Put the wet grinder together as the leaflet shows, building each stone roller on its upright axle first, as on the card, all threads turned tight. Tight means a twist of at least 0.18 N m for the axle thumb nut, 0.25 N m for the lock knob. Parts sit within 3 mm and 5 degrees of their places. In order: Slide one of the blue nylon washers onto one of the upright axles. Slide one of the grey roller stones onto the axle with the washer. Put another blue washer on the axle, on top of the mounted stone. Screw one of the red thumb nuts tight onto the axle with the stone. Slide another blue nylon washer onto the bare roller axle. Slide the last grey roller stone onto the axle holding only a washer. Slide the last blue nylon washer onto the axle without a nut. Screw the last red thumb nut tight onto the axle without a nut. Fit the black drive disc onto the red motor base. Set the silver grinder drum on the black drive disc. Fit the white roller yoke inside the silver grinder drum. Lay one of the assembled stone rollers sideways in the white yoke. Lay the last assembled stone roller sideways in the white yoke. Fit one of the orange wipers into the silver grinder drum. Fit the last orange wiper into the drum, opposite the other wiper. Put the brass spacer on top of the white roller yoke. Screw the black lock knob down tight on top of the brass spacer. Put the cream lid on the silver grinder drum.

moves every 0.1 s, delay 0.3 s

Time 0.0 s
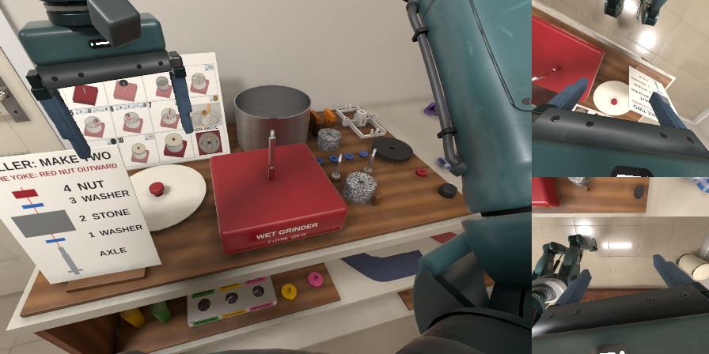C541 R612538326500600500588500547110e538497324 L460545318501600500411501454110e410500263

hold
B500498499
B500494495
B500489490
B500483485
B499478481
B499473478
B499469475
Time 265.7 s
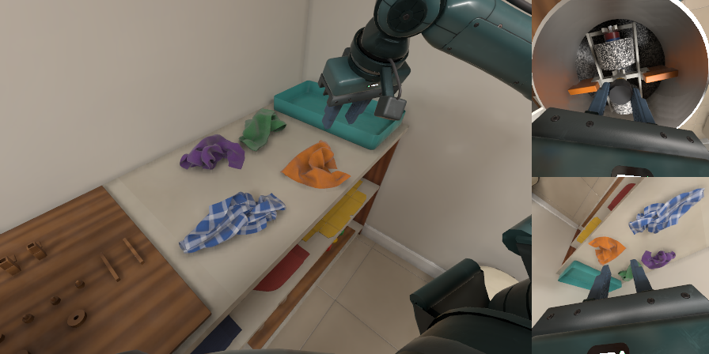C541 R533558354492590543404505472036e605536314 L359594238500600500530500405038e382544167

L501501500500560500500
L501501500500560500500e501503501
L501501500500560500500
L501501500500560500500
L501501500500560500500
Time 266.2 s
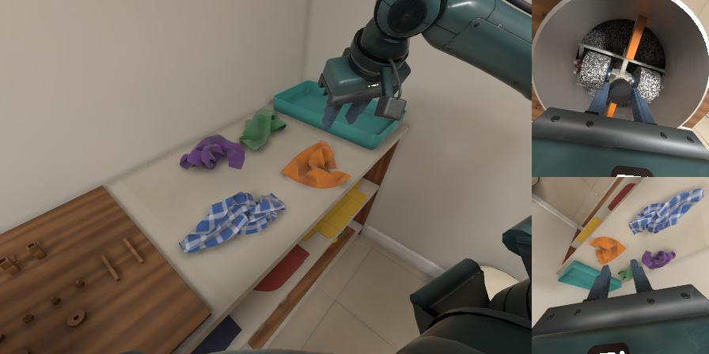C541 R533558354492590543404505472036e605536314 L359594238500600500430501429038e382544166

L501501500500560500500
L501501500500560500500
L501501500500560500500e501502500
L501501500500560500500
L501501500500560500500
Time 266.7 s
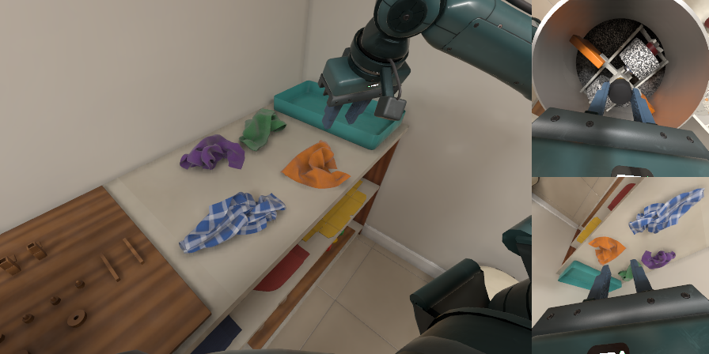C541 R533558354492590543404505472036e605536314 L358594238501600500404501528038e382544167

L501501500500560500500
L501501500500560500500
L501501500500560500500e501503501
L501501500500560500500
L501501500500560500500
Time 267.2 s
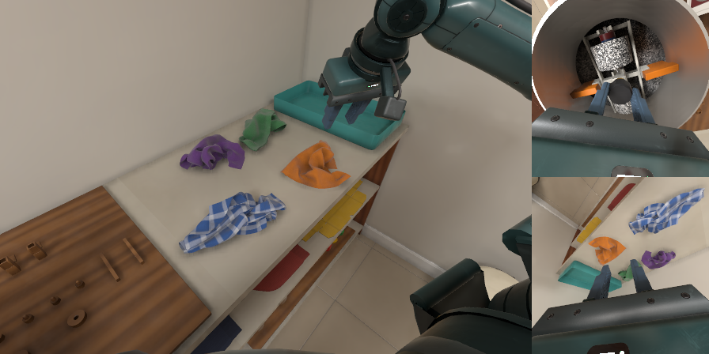C541 R533558354492590543404505472036e605536314 L358594238501600500480500598038e382544167

L501501500500557500500
L501501500501542500500
L501501500501526500500
L501501500500512500500
hold
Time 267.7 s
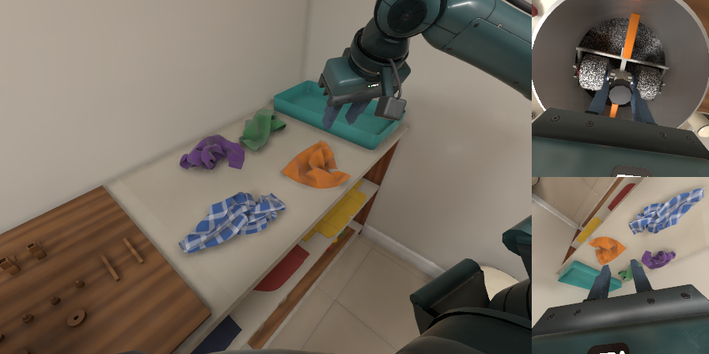C541 R533558354492590543404505472036e605536314 L358594238500600500576500565038e381544167

hold
L501501500500500500510
L501501500500500500508
hold
hold
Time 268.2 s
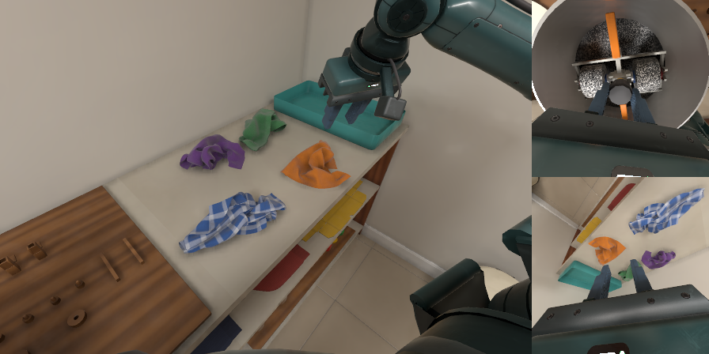C541 R533558354492590543404505472036e605536314 L358595238500600500589500546038e381544167

L500499500500497500500
L500499500500483500500
L500499500500467500500
L500499500500453500500
L499500500500444500500e501503501
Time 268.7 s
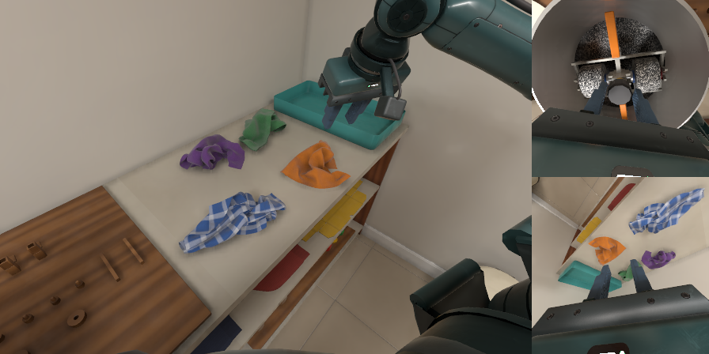C541 R533558354492590543404505472036e605536314 L359595238500600500589500547046e382544167

L499500500500440500500
L500500500500440500500
L501500500500440500500
L500500500500440500500
L500500500500440500500
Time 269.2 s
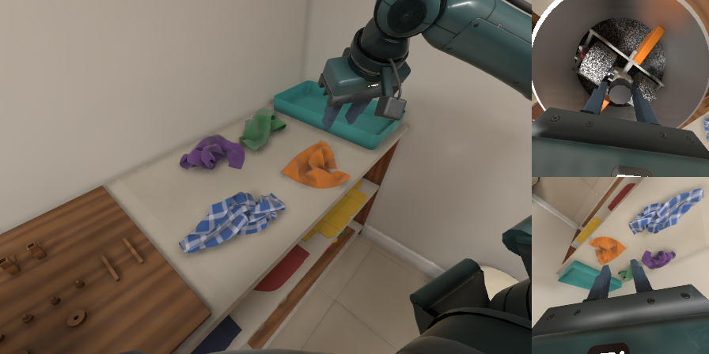C541 R533558354492590543404505472036e605536314 L358594238500600500524500597046e381544167

L500500500500440500500e501503501
L500500500500440500500
L500500500500440500500
L500501500500440500500
L500500501500439500500
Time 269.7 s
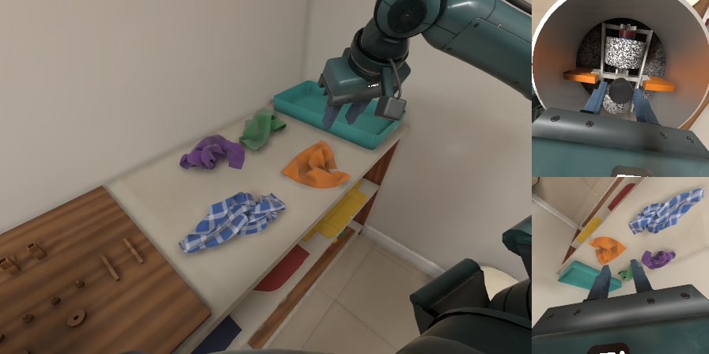C541 R533558354492590543404505472036e605536314 L359594238501600500426501567046e382544167

L500500500500440500500
L500500500500440500500e501502500
L500500500500440500500
L500499500501440500500
L500500500500440500500
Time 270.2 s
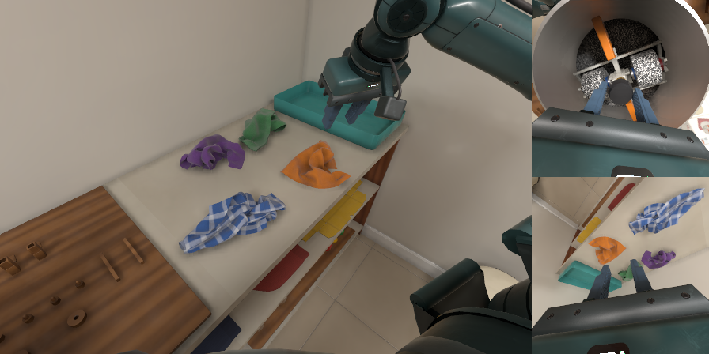C541 R533558354492590543404505472036e605536314 L359594238500600500407500464046e382543167

L500500500500440500500
L500500500500440500500e501502500
L500500500501439500500
L500500500501439500500
L500500500500440500500
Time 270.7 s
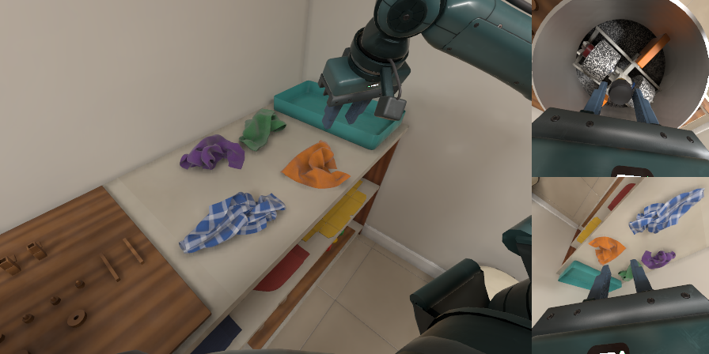C541 R533558354492590543404505472036e605536314 L359594238500600500488500401046e381543167

L500500500500440499500
L500500500500443500500e501503500
L500500500500457500500
L500500500500475500460
L500500500500488500460
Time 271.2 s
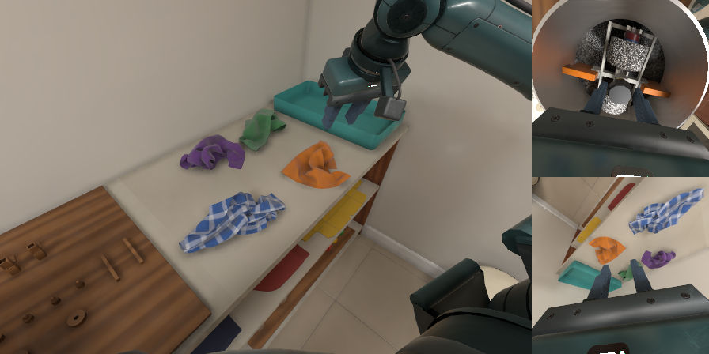C541 R533558354492590543404505472036e605536314 L359594238500600500583500443046e382544167

L500500500500496500460
L501500500500500500461
L501500500500503500500
L501500500500517500500
L501500500500534500500
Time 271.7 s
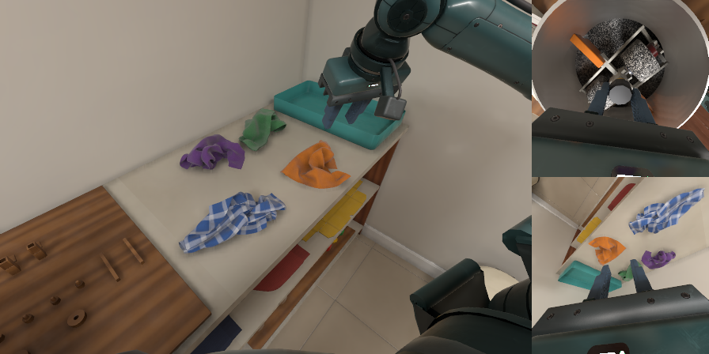C541 R533558354492590543404505472036e605536314 L359594238500600500599500485038e382544167

L501500500500548500500
L501500500500556500500
L501500500500560500500
L501500500500560500500e501503501
L501500500500561500500
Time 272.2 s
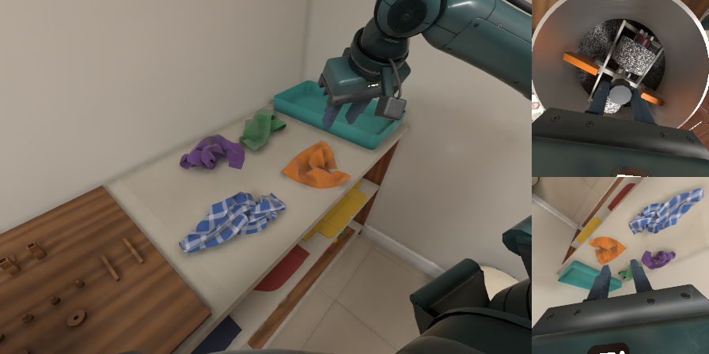C541 R533558354492590543404505472036e605536314 L359594238500600500584500446038e382544167

L501500500500561500500
L501500500500561500500
L501500500500560500500
L501500500500560500500
L501500500500560500500e501503501
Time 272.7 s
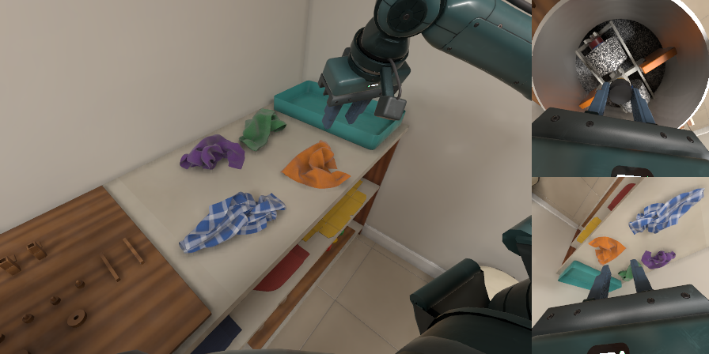C541 R533558354492590543404505472036e605536314 L359594238500600500491500400038e382544167

L501500500500561500500
L501500500500561500500
L501500500500560500500
L501500500500560500500
L501500500500561500500
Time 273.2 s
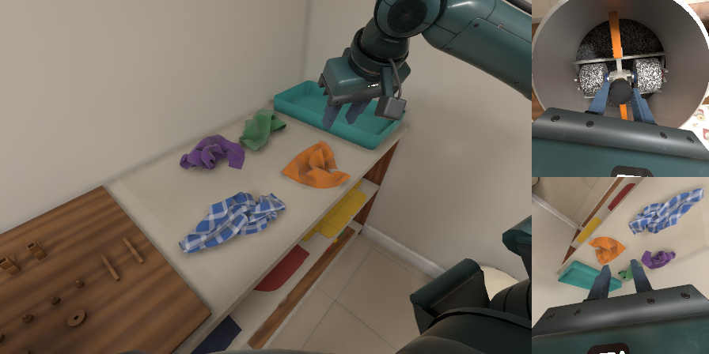C541 R533558354492590543404505472036e605536314 L359595238501600500408501462038e382544167

L501500500500561500500e501502500
L501500500500560500500
L501500500500560500500
L501500500500560500500
L501500500500560500500
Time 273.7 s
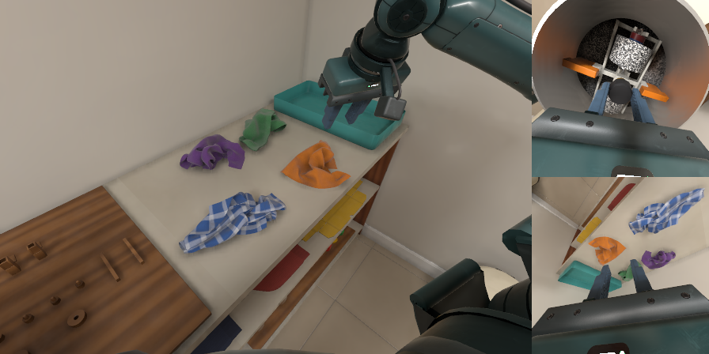C541 R533558354492590543404505472036e605536314 L359595238501600500424501564038e382544167

L501500500500560500500e501503500
L501500500500561500500
L501500500500561500500
L501500500500557500500
L501500500500543500500
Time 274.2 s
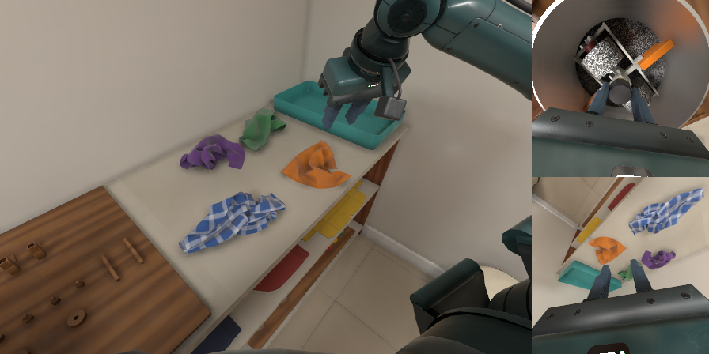C541 R533558354492590543404505472036e605536314 L358595238500600500521500598038e382544167

L501500500500526500500
L501500500500512500500
hold
hold
L501500500500500500510
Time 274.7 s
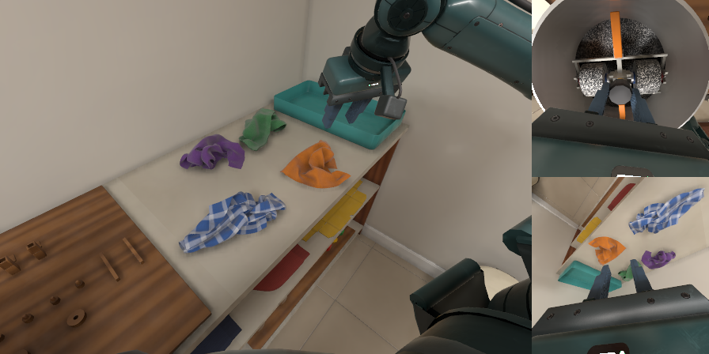C541 R533558354492590543404505472036e605536314 L358594238500600500587500549038e382543167

L501500500500500500508
hold
hold
L499500500500496500500
L499500500500483500500
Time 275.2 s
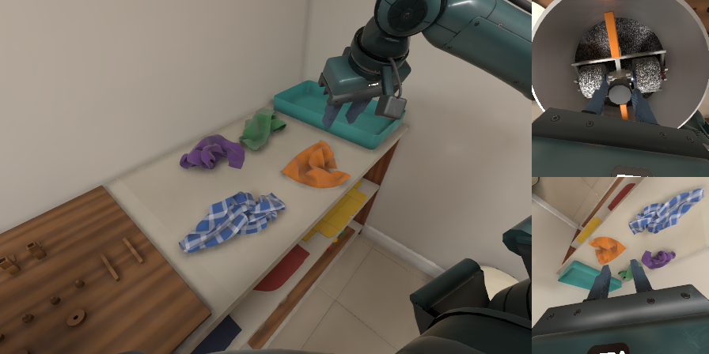C541 R533558354492590543404505472036e605536314 L359594238500600500589500545046e381543167

L500500500500467500500
L500500500501453500500
Re500500501 L500500500501444500500e500503500
L500500500500441500500
L500500500500440500500
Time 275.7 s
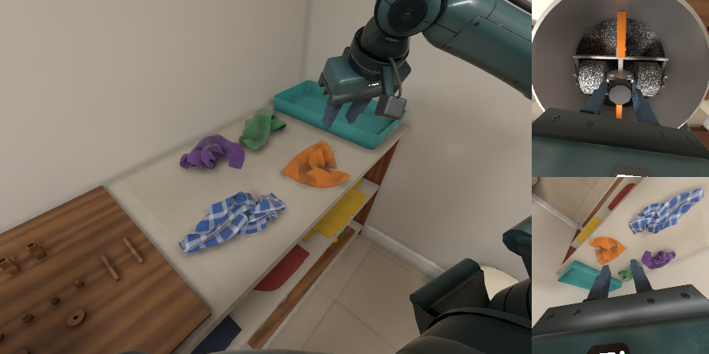C541 R533558354492590543404505472036e605536314 L359594238500600500576500565046e381543167

L500500500500440500500
L500500500500440500500
L500500500500440499500e501502501
L500500500500439499500
L500500500500440500500
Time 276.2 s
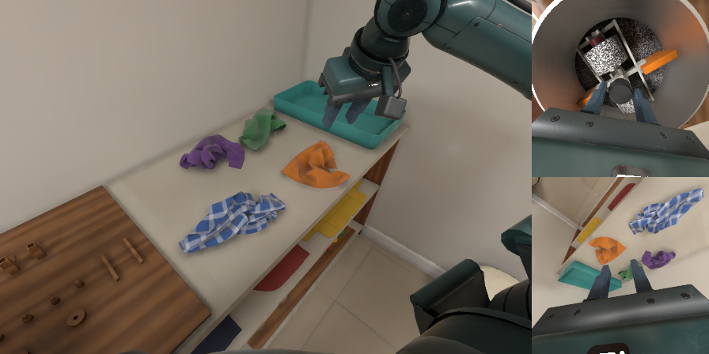C541 R533558354492590543404505472036e605536314 L359595238500600500481500598046e382543166

L501500500500440500500
L500500500500440500500
L500500500500439500500e501502500
L500500500500440500500
L500500500500440500500
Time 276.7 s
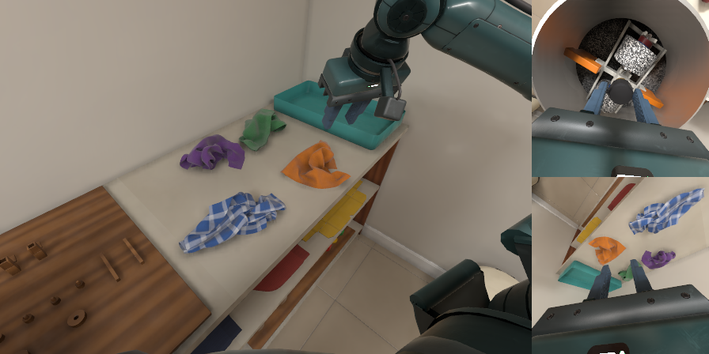C541 R533558354492590543404505472036e605536314 L359595238500600500404500529046e382544167

L500500500500440500500
L500500501500440500500
L500500500501440500500e501502500
L500500500501440500500
L500500500500439500500
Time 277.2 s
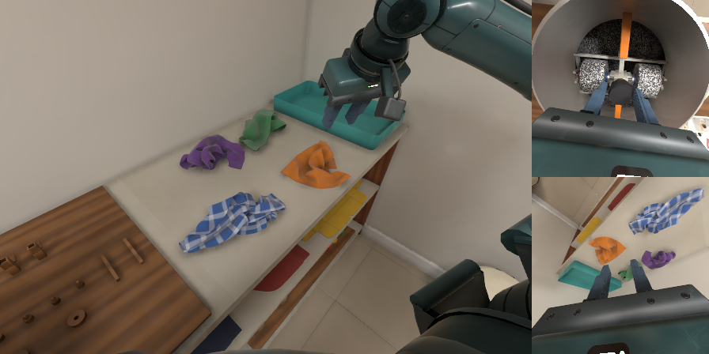C541 R533558354492590543404505472036e605536314 L359595238500600500430500428046e382544167

L500500500500440499500
L500500500500440500500e501502500
L500500500500440500500
L500500500501439500500
L500500500500443500500
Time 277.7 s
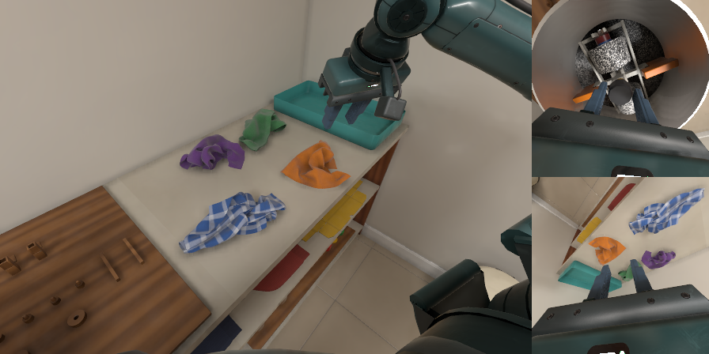C541 R533558354492590543404505472036e605536314 L359595238500600500531500405046e382544167

L500500500500457500500
L500500500500474500460
L500500500500488500460
L500500500500497500460
L501500500500500500490
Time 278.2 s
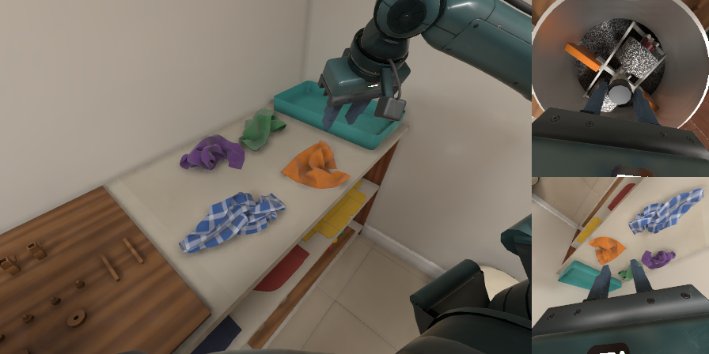C541 R533558354492590543404505472036e605536314 L359595238500600500597500474046e381544167

L501500500500503500490
L501500500500517500490
L501500500500534500500e501503500
L501500500500548500500
L501500500500556500500
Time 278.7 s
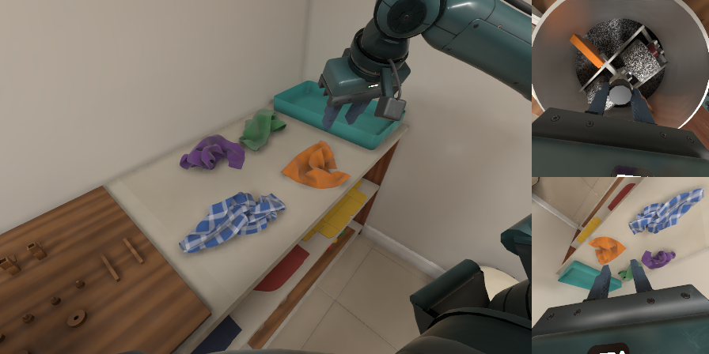C541 R533558354492590543404505472036e605536314 L359595238500600500599500484038e382544167

L501500500500560500500
L501500500500560500500
L501500500500560500500e501502500
L501500500500560500500
L501500500500561500500
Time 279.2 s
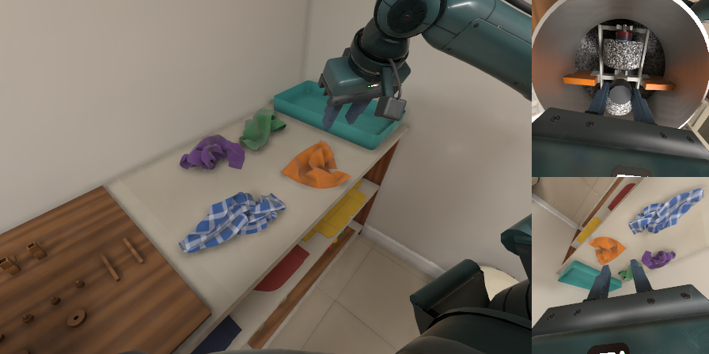C541 R533558354492590543404505472036e605536314 L359595238500600500554500416038e382544166

L501500500500561500500
L501500500500561500500
L501500500500560500500e501502500
L501500500500560500500
L501500500500560500500
